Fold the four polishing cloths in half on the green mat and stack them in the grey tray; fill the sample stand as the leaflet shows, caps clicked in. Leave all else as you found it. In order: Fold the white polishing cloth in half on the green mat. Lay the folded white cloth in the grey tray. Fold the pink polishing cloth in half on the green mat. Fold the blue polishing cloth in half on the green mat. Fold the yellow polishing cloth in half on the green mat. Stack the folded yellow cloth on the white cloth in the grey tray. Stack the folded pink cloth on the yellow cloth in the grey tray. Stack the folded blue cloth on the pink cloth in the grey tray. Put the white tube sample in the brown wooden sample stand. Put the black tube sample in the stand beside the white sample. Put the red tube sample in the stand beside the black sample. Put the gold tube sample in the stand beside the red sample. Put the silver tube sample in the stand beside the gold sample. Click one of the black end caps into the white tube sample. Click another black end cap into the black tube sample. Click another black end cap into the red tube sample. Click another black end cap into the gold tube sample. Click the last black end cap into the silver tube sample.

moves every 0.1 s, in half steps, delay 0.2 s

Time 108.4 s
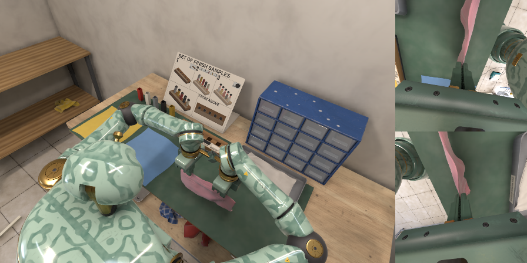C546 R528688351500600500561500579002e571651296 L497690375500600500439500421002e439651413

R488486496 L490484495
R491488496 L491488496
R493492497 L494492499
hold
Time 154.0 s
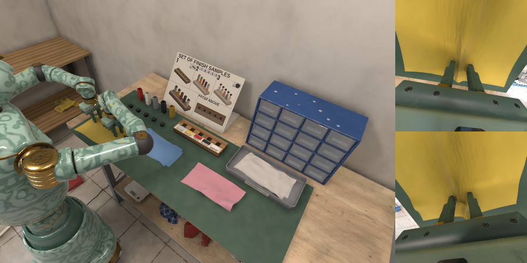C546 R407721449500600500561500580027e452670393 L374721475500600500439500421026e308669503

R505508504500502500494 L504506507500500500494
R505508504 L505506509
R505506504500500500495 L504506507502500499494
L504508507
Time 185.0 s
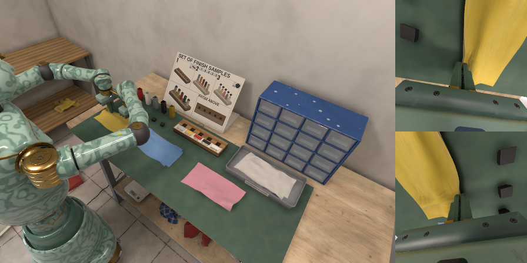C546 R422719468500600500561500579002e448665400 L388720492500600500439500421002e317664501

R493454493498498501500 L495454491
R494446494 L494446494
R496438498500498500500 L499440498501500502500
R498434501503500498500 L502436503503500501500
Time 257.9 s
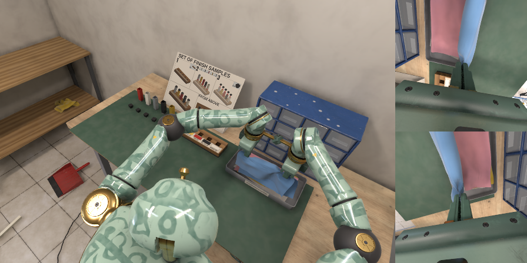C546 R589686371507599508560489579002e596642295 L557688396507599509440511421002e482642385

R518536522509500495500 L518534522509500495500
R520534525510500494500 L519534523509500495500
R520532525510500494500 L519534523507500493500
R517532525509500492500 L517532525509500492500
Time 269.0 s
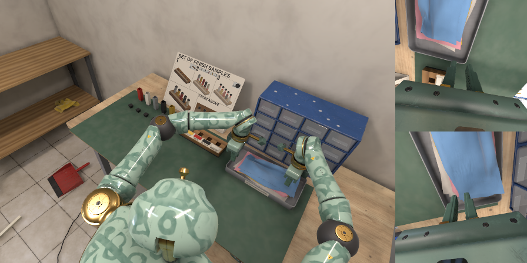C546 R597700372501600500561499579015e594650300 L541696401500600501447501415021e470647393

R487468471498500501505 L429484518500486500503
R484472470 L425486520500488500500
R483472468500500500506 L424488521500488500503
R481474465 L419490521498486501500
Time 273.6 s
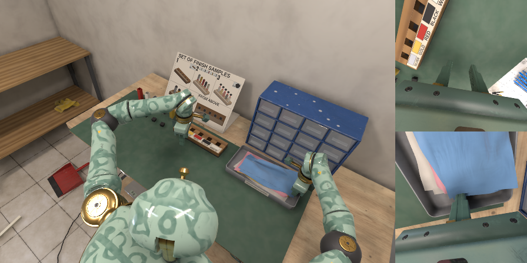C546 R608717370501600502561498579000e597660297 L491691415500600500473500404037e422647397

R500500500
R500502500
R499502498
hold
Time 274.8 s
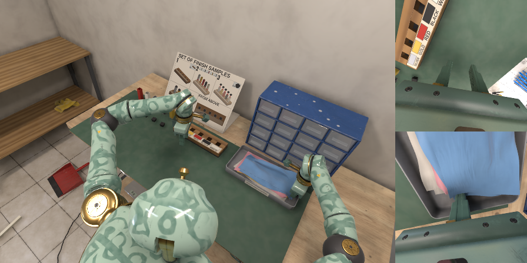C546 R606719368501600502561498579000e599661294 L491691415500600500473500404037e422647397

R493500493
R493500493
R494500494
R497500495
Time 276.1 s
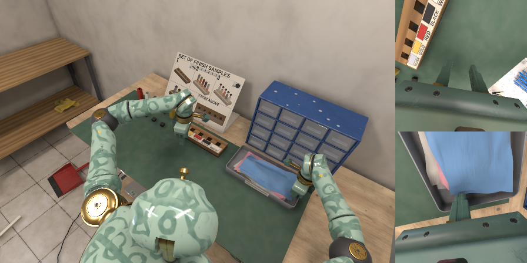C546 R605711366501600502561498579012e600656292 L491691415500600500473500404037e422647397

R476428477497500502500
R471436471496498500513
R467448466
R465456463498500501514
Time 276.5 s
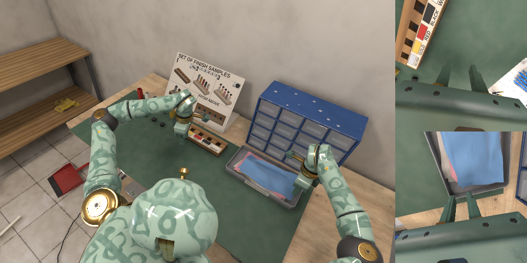C546 R600697362500600500561500579036e601648289 L491691415500600500473500404037e422647397

R461462456
R455464450500500500511
R450472446500500500500
R451478448499500503505
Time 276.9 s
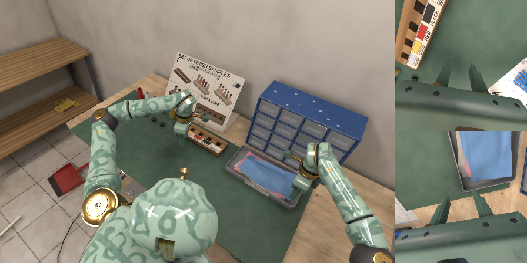C546 R592689353501600500561500580061e604643282 L491691415500600500473500404037e422647397

R462488457499500503500
R475494471
R486498485
hold
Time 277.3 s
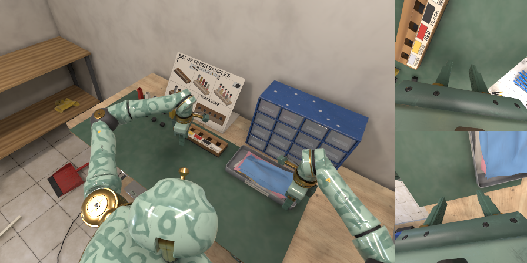C546 R584686344500600500561500580066e607642276 L491691415500600500473500404037e422647397

hold
hold
R499500498 B500502499
B499507496
B498515491
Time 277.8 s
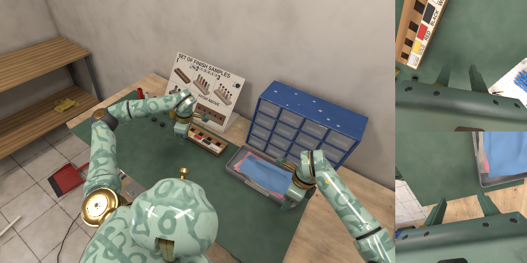C546 R584686344500600500561500580066e607642276 L491691415500600500473500404037e422647397

B497523486
B496531481
B496537477
B495543473
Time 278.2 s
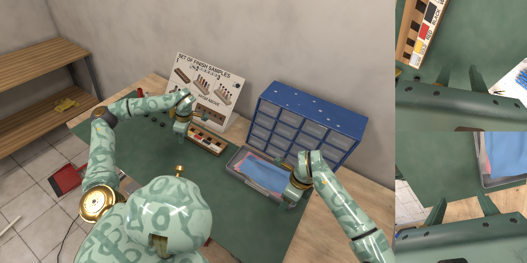C546 R580686344500600500563500578066e599642275 L489691418500600501470500405037e419647403

B495548471
B494553468
B494556466
L498500501 B493558465
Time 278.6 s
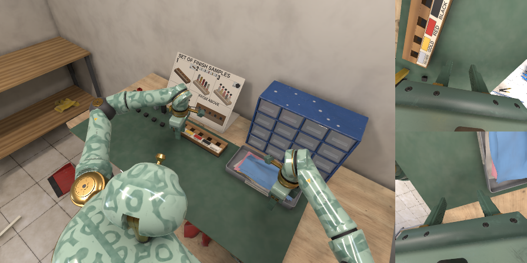C546 R570686345500600500569500573066e583642276 L485691426500600501463500407037e414647418

B494558465
B494558465
B494556466
B494552468
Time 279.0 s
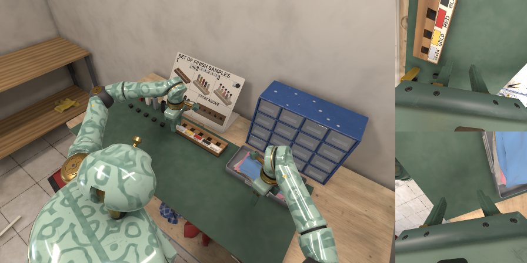C546 R556686348500600500576500565066e563642278 L480691437500600501453500411037e409647436

B495548471
B495543474
B495538477
B496531481
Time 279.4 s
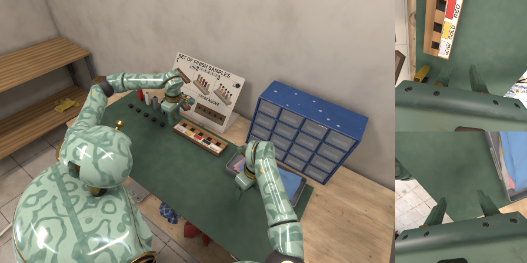C546 R545686352500600500581500558066e546642281 L477691448500600501446500416037e406647452

B497524486
B498516490
hold
hold
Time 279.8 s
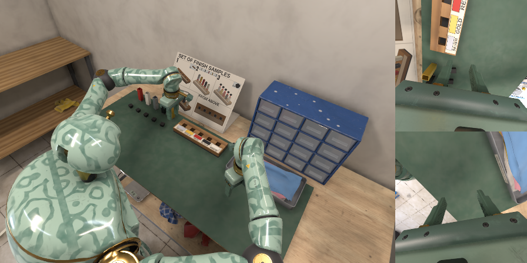C546 R539686355500600500584500554066e537642283 L476691454500600500442500419037e406647461

hold
hold
hold
hold
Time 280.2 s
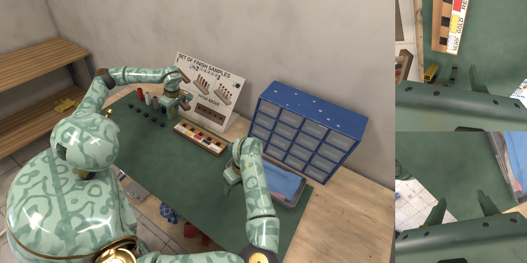C546 R539686354500600500585500553066e537642283 L476691454500600501441500419037e406647461

hold
L492498510
L482498525500498500500
L469500545500496500500
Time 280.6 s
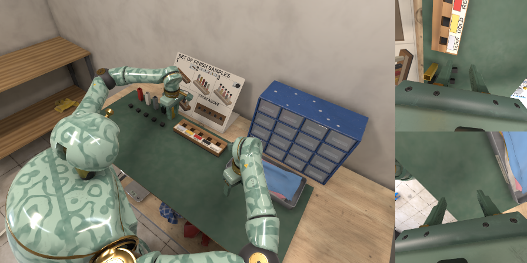C546 R539686355500600500585500553066e537642283 L476691454500600501441500419037e405647461

L461500559500496500500
L453498569500496500500
L447498575500494500500
L445498576500494500500
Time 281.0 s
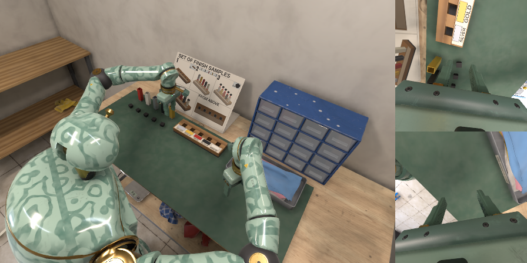C546 R539686355500600500585500553066e537642283 L468691466500600500443500418037e398647461

L445500576500494500500
L447500575500494500500
L446500573501494502500
L444500574501494502500
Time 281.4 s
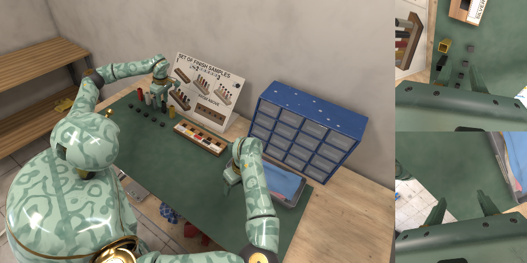C546 R539686355500600500585500553066e537642283 L459691480500600499446500416037e390649461

L443500572
L445502571502496499500
L446506568502496499500
L448514565503496501500
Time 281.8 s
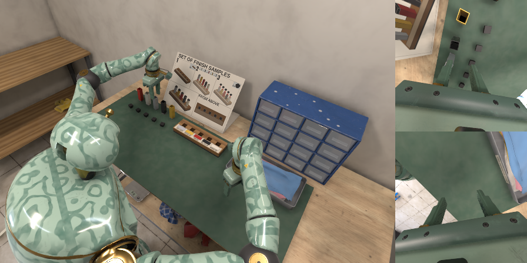C546 R539686355500600500585500553066e537642283 L447691495500600499449499414037e385649461

L451520558501496502500
L463518544
L476512529
L488506515
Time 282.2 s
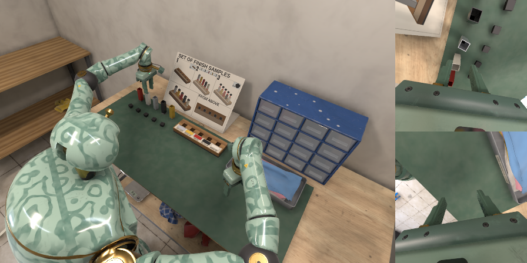C546 R539686355500600500585500553066e537642283 L437695508500600499452499412037e384651461

hold
hold
hold
hold
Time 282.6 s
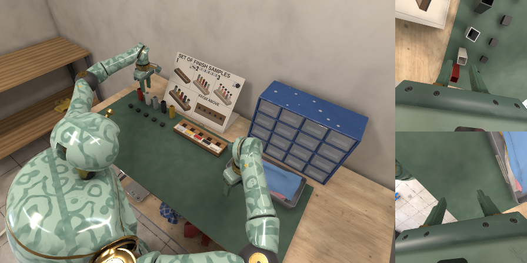C546 R539686355500600500585500553066e537642283 L435696511500600500452500412037e384651461

L499504498
L499512498
L500522496500498500500
L500528496500498500497
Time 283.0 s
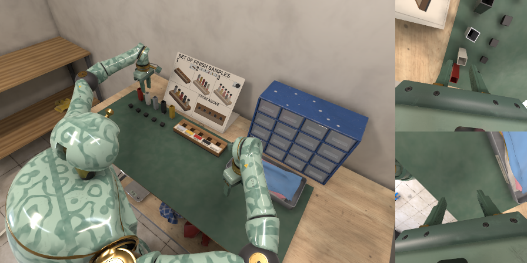C546 R539686355500600500585500553066e537642283 L435697511500600500452500412037e384652461

L498534497
L499536498
L500536500
L500534500
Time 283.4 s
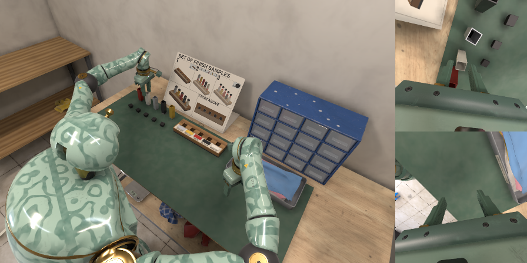C546 R539686355500600500585500553066e537642283 L435705511500600500453500412034e383654461

L500526500
L499516498
L499506498
L499502498
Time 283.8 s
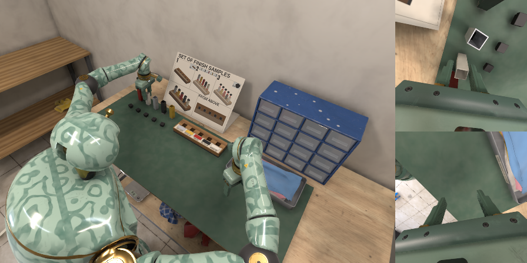C546 R539686355500600500585500553066e537642283 L435710511500600500453500412034e383656461

hold
L500498500502498499480
hold
L499498498500500500500
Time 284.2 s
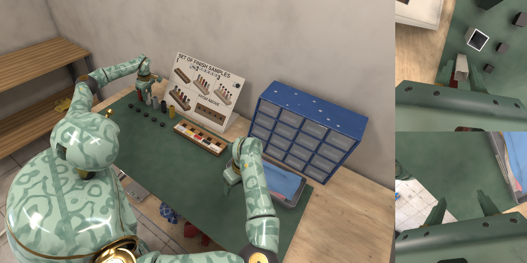C546 R539686355500600500585500553066e537642283 L435710511500600500453500412020e382656461

hold
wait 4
L500486500
L500470500
L499446498
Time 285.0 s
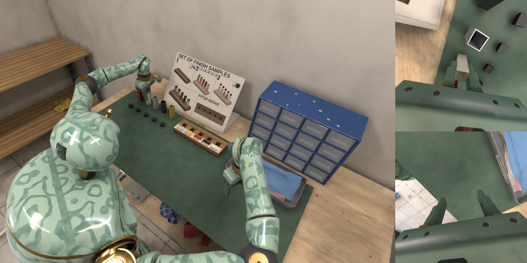C546 R539686355500600500585500553066e537642283 L435710511500600500453500412020e383656461

L498428497e504470500
L501412494e508464498
L510408489e516460495
L530426472
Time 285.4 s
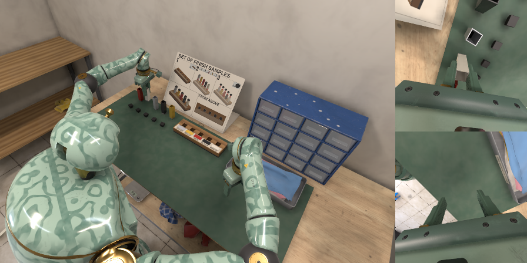C546 R539686355500600500585500553066e537642283 L435698510500600500453500412020e383651461

L548450456
L561476446500502500500
L568490442500504500500
L572500442499506498500
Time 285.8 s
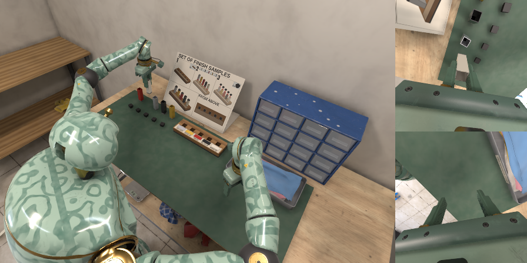C546 R539686355500600500585500553066e537642283 L442685504500600501453500412020e388646461

L574500441499506498500
L574500441500506500500
L574500441500506500500
L574502441499506498500
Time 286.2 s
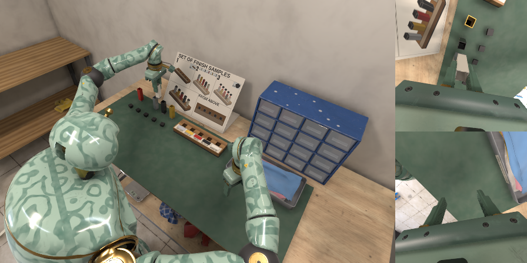C546 R539686355500600500585500553066e537642283 L457684492500600501450500414020e395645461

L574500441499504498500
L573500439499504498500
L575502438500504500500
L576504437500504500500
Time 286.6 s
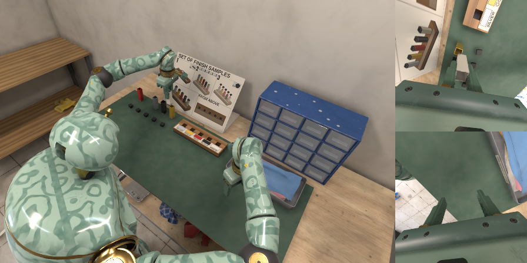C546 R539686355500600500585500553066e537642283 L473684480500600500447500415020e407644460

L580502435
L581504434499502498500
L582506431499502498500
L582508431499502498500
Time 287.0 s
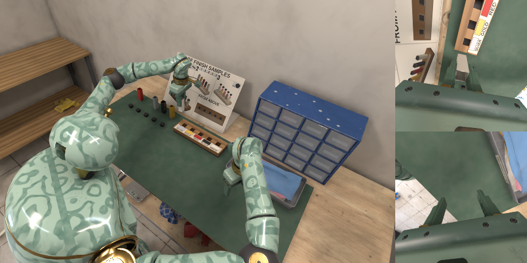C546 R539686355500600500585500553066e537642283 L489685467500600500445500417020e421644457

L581508434
L580510435500502500500
L576512437500504500500
L571516440
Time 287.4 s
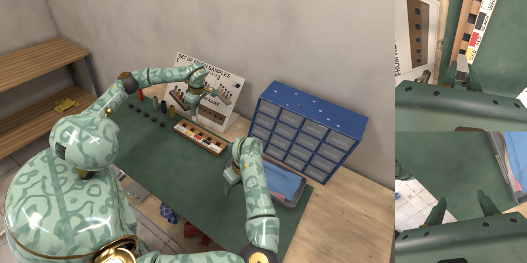C546 R539686355500600500585500553066e537642283 L506687453500600500444500417020e438645449

L567518445
L561520451501502497500
L554522455
L544530464
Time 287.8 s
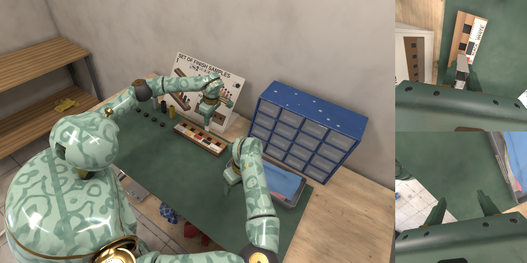C546 R539686355500600500585500553066e537642283 L521691441500600500442500418020e452647438

L533536473500502500500
L521536485
L513532490
L505520497
